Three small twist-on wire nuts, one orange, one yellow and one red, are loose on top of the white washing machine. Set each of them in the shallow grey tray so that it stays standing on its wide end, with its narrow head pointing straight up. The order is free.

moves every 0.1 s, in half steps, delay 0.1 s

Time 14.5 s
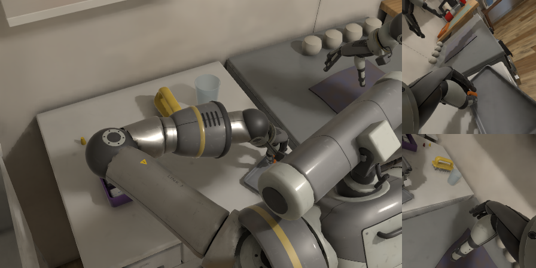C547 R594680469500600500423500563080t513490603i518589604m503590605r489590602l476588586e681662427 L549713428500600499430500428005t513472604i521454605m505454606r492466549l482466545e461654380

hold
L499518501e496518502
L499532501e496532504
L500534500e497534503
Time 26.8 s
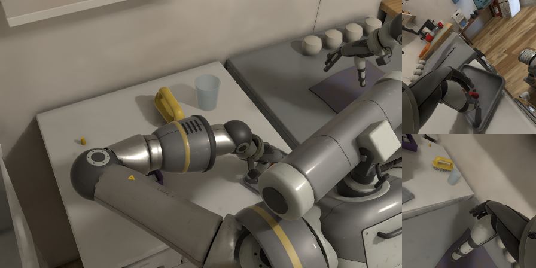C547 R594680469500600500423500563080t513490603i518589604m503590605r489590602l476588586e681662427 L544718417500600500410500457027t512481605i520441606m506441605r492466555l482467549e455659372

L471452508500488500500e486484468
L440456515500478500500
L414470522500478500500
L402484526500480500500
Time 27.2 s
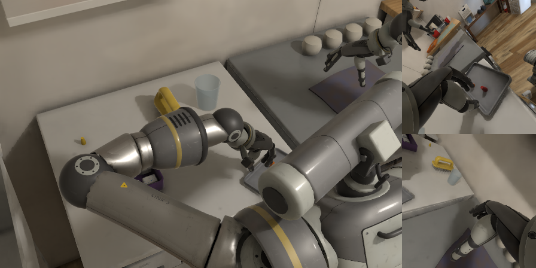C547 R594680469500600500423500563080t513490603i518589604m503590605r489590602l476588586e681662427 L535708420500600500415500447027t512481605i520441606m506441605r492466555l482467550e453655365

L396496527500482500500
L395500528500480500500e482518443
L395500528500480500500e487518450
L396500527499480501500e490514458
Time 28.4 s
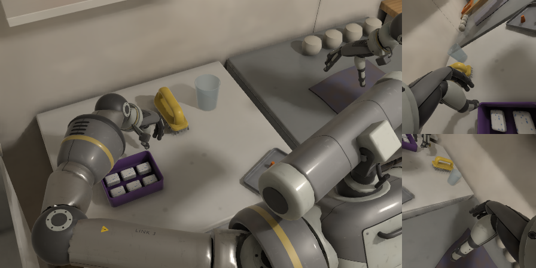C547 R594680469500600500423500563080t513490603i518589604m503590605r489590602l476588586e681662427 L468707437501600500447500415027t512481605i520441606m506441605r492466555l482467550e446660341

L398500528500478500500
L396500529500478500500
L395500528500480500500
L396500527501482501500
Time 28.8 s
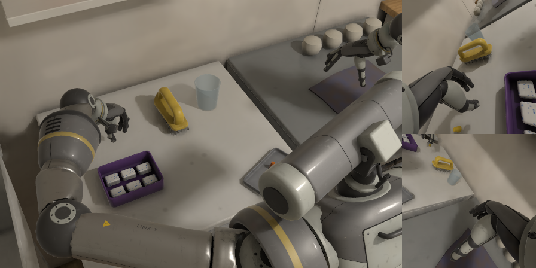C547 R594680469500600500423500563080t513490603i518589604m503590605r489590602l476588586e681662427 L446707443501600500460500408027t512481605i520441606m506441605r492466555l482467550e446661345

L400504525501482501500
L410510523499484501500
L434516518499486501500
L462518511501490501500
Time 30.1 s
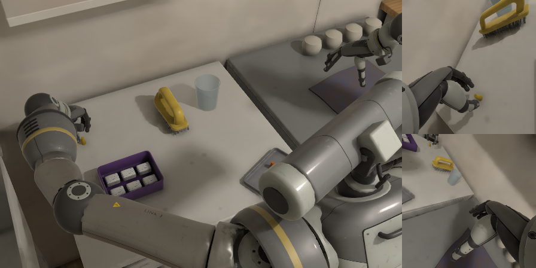C547 R594680469500600500423500563080t513490603i518589604m503590605r489590602l476588586e681662427 L423716450500600500475500403027t512481605i520441606m506441605r492466555l482467550e449666359

L499518499t500494500m500505500
Lt500495500i500507500m500506500
L501502501t500495500i500507500m500506500
Lt500495500i500507500m500506500
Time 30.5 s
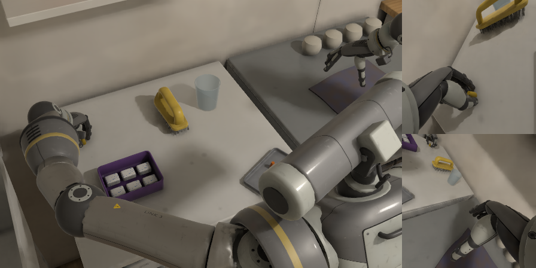C547 R594680469500600500423500563080t513490603i518589604m503590605r489590602l476588586e681662427 L423721449500600500475500403016t512475605i520447606m505445605r492466555l482467550e449668359

L500500500t500495500i499507500m500506500
Lt500499499i499506499m500502499
Lt501494498i499503498m500502498r500500499
Lt501490497i499503498m499503498r500500497l501500498
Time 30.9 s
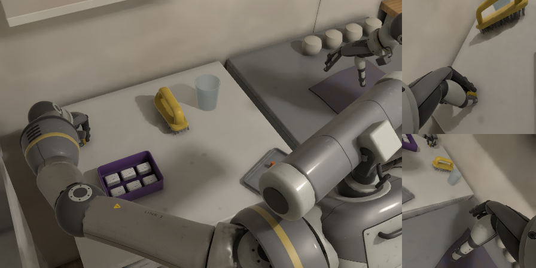C547 R594680469500600500423500563080t513490603i518589604m503590605r489590602l476588586e681662427 L423721450500600500475500403007t512472605i520454606m506451606r492466555l482467550e449668359

Lt501491497i499501499m500502499
Lt501493498m500503499
Li499503499r500500498l500500498
hold
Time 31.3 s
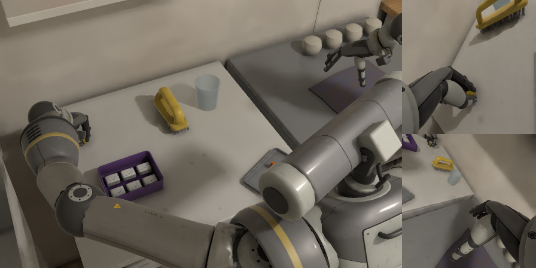C547 R594680469500600500423500563080t513490603i518589604m503590605r489590602l476588586e681662427 L423721450500600500475500403006t512471604i520454606m505451605r492466553l482467548e449668359

Lr500499498
L500492500
L500480500i499504499l500499499
L500464500m499504499r500499499
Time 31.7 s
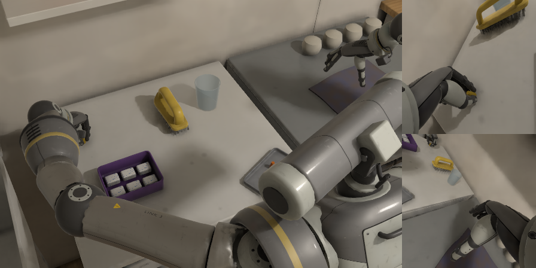C547 R594680469500600500423500563080t513490603i518589604m503590605r489590602l476588586e681662427 L423720450500600500475500403006t513471604i520454606m506451605r492466551l482467546e449668359

L500456500l500499499
L500458500
L500468500
L500482500
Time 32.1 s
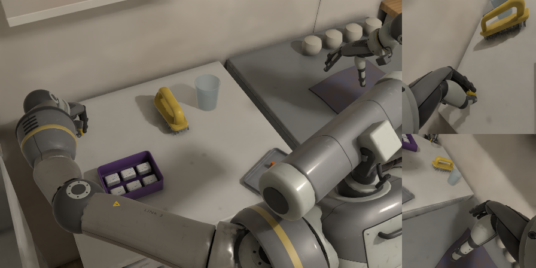C547 R594680469500600500423500563080t513490603i518589604m503590605r489590602l476588586e681662427 L423712449500600500475500403006t513471604i520454606m505451606r492465550l482466545e449664358

hold
hold
Lt500493498m500504498r500500499
L503498500
L517490497500504500500l500500499
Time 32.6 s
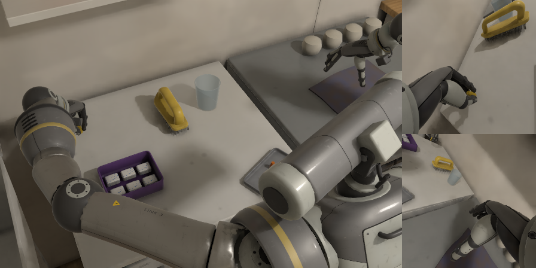C547 R594680469500600500423500563080t513490603i518589604m503590605r489590602l476588586e681662427 L423710449500600500475500403006t512471604i520454606m505451606r492465550l482466545e449663358

L536482490500508500500
L566484485500510500500e488494457
L588490478500508500500t500492498e487496450
L601496476500508500500i500504498
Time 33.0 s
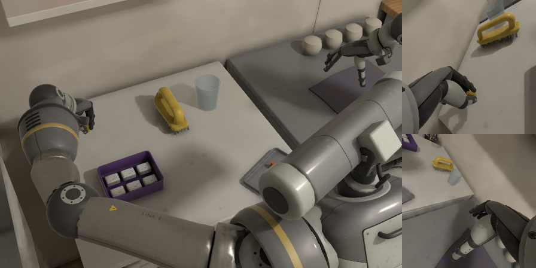C547 R594680469500600500423500563080t513490603i518589604m503590605r489590602l476588586e681662427 L431707448500600500471500404006t512471604i520454606m505451605r492465549l482466544e448662353

L605496475500510500500r500499499
L608500475499510499500
L608502475499510499500
L607502473500512500500
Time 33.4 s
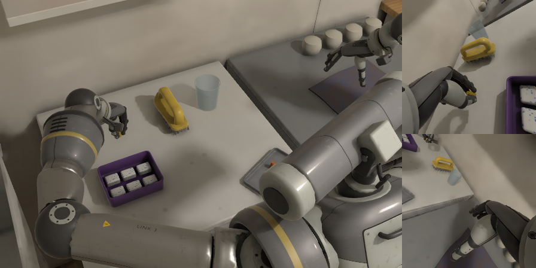C547 R594680469500600500423500563080t513490603i518589604m503590605r489590602l476588586e681662427 L450707443499600500465500406005t511470604i520455605m505451606r492465549l482466544e446660344

L607500473501512499500
L607498476500510497500e500496497
L607500476499510499500e500498503
L605500475500512500500t501492498m500505498e502494510
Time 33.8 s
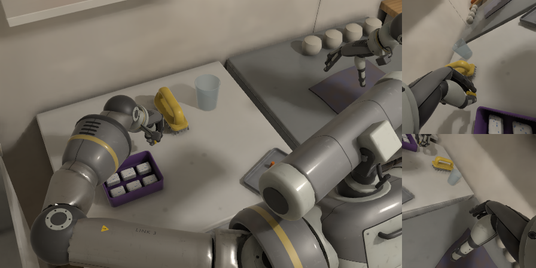C547 R594680469500600500423500563080t513490603i518589604m503590605r489590602l476588586e681662427 L476707437500600500457500409005t511470604i521455605m505451606r492464548l482466544e446658341

L607500473500512500500e503490517
L608500475500510500500e505488527
L608500475500510500500e507488534
L607500473499510499500
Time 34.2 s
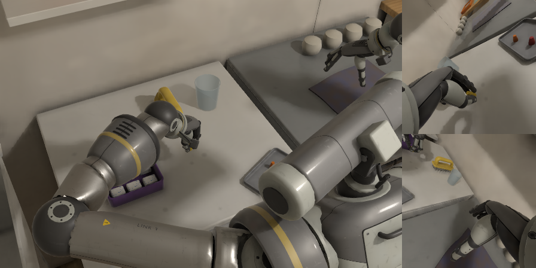C547 R594680469500600500423500563080t513490603i518589604m503590605r489590602l476588586e681662427 L496707432500600500451500413005t511470605i521455605m505451606r492464548l482466544e447656345

L605500475499510499500
L607500476500512500500
L608500475500512500500e522488567
L608502475501510499500e527492574
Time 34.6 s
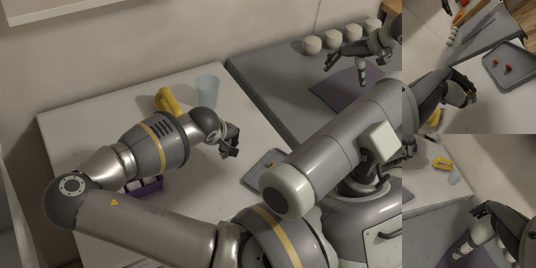C547 R594680469500600500423500563080t513490603i518589604m503590605r489590602l476588586e681662427 L521707426500600500444500417005t511470605i521455605m505451606r492464548l482466544e450652355

L605504475500510497500e536490579
L600510478500510500500e541494582
L591518478500510500500t502492497m500506497e544504579
L564526483e532524560
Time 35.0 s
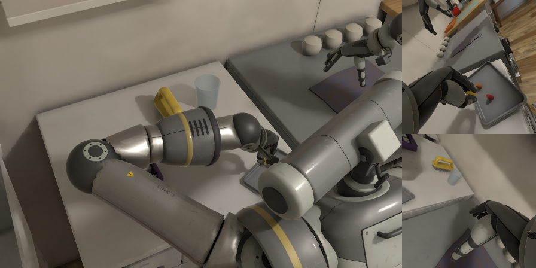C547 R594680469500600500423500563080t513490603i518589604m503590605r489590602l476588586e681662427 L544708421500600500437500422005t511470605i521455605m505451606r492464548l482466544e457651372

L534530493e511568538
L511520497e499566516
Le497532503
hold
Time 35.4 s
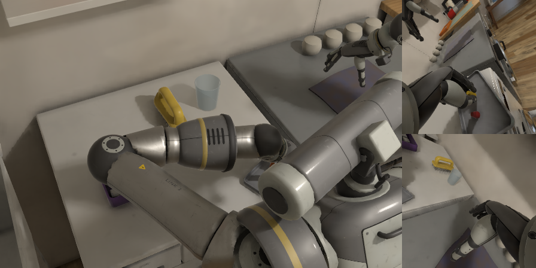C547 R594680469500600500423500563080t513490603i518589604m503590605r489590602l476588586e681663427 L553713418500600500436500423005t512470604i521455605m505451605r492464548l482466544e461661381

hold
L499518501e500520500
L500532500e500536503
L500532500e500536503
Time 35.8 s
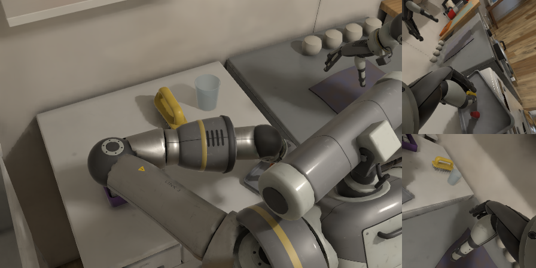C547 R594680469500600500423500563080t513490603i518589604m503590605r489590602l476588586e681662427 L553714418500600500436500423005t512470604i521455605m505451605r492464548l482466544e461663381

L500526500t501494498i499502499m500504498e500528500
L500516500t500498500i500501500m500501500e500518500
L500508500t500501500i500499500m500499500e500510500
L500504500
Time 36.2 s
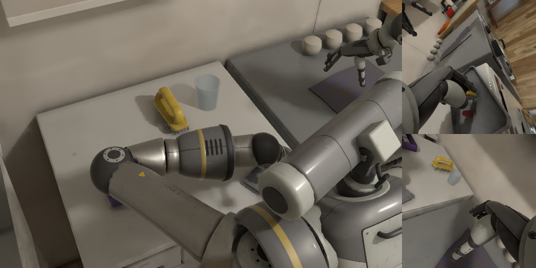C547 R594680469500600500423500563080t513490603i518589604m503590605r489590602l476588586e681662427 L553720418500600500436500423005t512471604i521455605m505451605r492464548l482466544e461669381

Lt500501500i500499500m500499500
Li500498500m500499500
Lt500503500i500496500m500497500
Lt500506500i500490500m500493500r500500501l500500501
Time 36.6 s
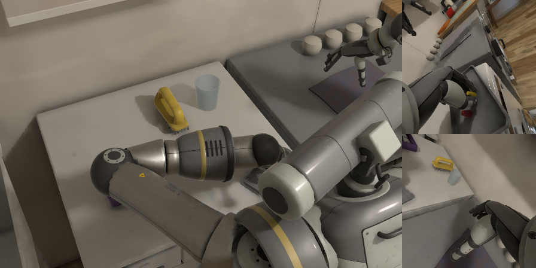C547 R594680469500600500423500563080t513490603i518589604m503590605r489590602l476588586e681662427 L553720418500600500436500424009t512473605i521453605m505449606r492464548l482466544e461669381

Lt501508500i500489500m500492500l500501503
Lt501505500r500503503
Li499495500r500501503l500500503
Lt500501500
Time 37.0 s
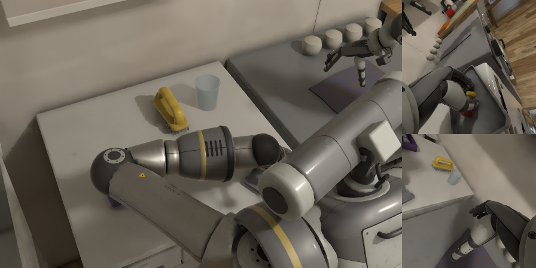C547 R594680469500600500423500563080t513490603i518589604m503590605r489590602l476588586e681662427 L553720418500600500436500424025t513480605i521442605m505441605r492466550l481467547e461669381

L500494500r500500502l501500501
L500484500l501500501
L500470500r500500502
L500460500r500500502l500500501
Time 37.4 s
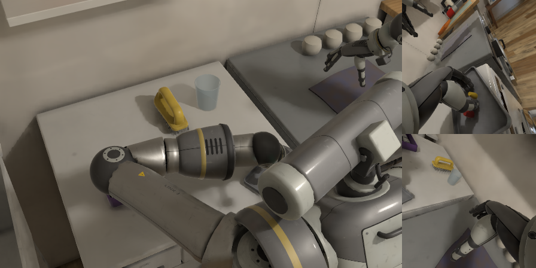C547 R594680469500600500423500563080t513490603i518589604m503590605r489590602l476588586e681662427 L553718418500600500436500424027t512480605i520441605m505441606r492466553l482466548e461668381

L496454499t500502500i500498500m500498500
L488454495t500501500i500499500m500500499r500500502e491470483
L480454489t500504500i500497500m500497500l500501501e483474471
L471454487t500501500i500500501m500499500e479472461
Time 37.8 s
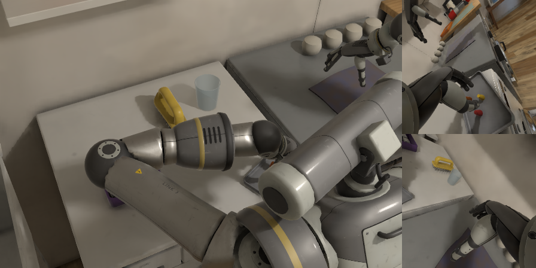C547 R594680469500600500423500563080t513490603i518589604m503590605r489590602l476588586e681662427 L551708417500600500436500423029t512481605i520440605m505440605r492466555l482466549e460661380

L463450482t500504500i500497500m500496500e473470447
L454448476t500501500i501500500m500499500e469474436
L447448475t500504500i500496500m500497500e468478426
L445450474t501500500i500499500m501500500e472484422
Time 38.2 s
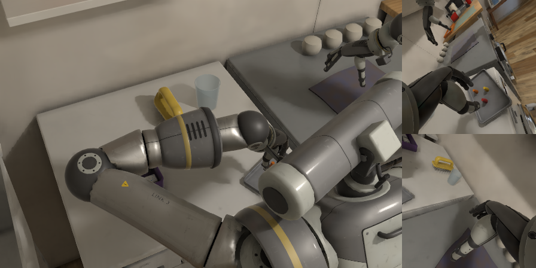C547 R594680469500600500423500563080t513490603i518589604m503590605r489590602l476588586e681662427 L543698413500600500436500423034t512484605i520438605m505437605r492466556l482467550e454655369

L448454474t500503500i500496500m500497500e476488423
L450456475t501500500i500500499m500499500e480492427
L458466480t500504500i500497500m500497500e485498443
L467474486t500506500i500494500m500494500
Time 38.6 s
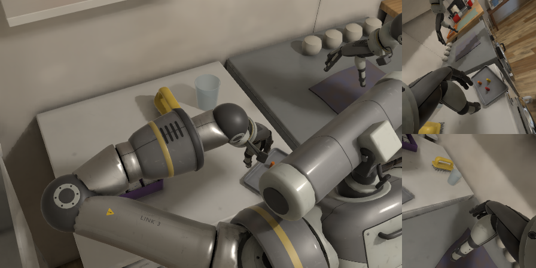C547 R594680469500600500423500563080t513490603i518589604m503590605r489590602l476588586e681662427 L532688408500600500436501423038t513486605i520435605m505435605r492466556l482467550e449653352

L481484491t500507500i500493500m500493500
hold
hold
hold
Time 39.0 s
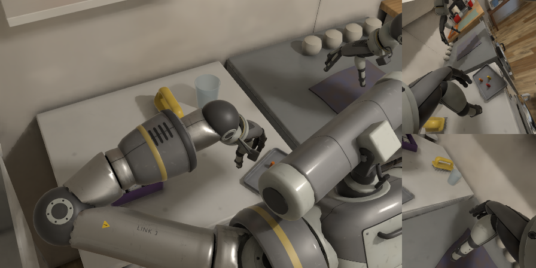C547 R594680469500600500423500563080t513490603i518589604m503590605r489590602l476588586e681662427 L528685406500600500436500424051t513492605i520429605m505428605r492466556l482467550e447652346

hold
L500500500
hold
hold
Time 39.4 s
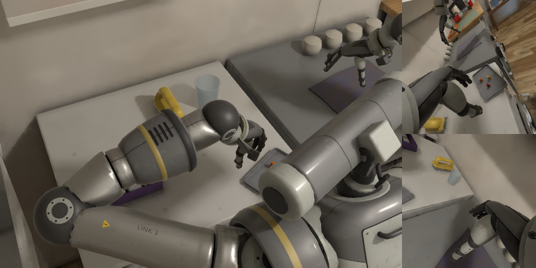C547 R594680469500600500423500563080t513490603i518589604m503590605r489590602l476588586e681662427 L528685406500600500436500424052t513493605i520428605m505428605r492466556l482467550e447652346

hold
hold
hold
hold
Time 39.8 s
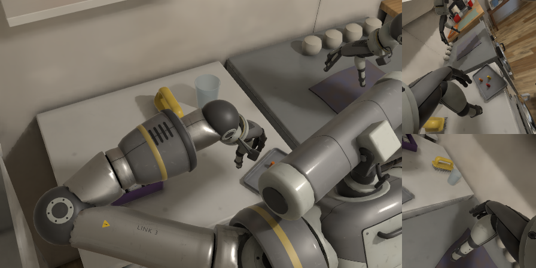C547 R594680469500600500423500563080t513490603i518589604m503590605r489590602l476588586e681662427 L528685406500600500436500423052t513493605i520428605m505428605r492466556l482467550e447652346

done
